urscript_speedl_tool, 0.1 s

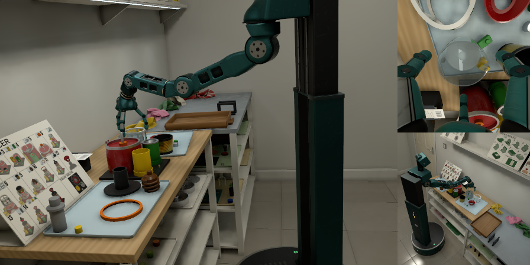R -357 420 1711, 0 100 0, 75 0 -66, 136, tips 0 -77 153, 66 38 153, -66 38 153. Base. Camera 1320, -2 26 96, 100 9 0

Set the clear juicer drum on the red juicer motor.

speedl(in_tool([-0.008, -0.009, 0.065, -0.03, 0.03, 0.00]), a=5)
rq_move(19)
set_thumb([0.000, 0.000, 0.000])
set_index([0.000, 0.000, 0.000])
set_middle([0.000, 0.000, 0.000])
set_base([0.000, 0.000, 0.00])
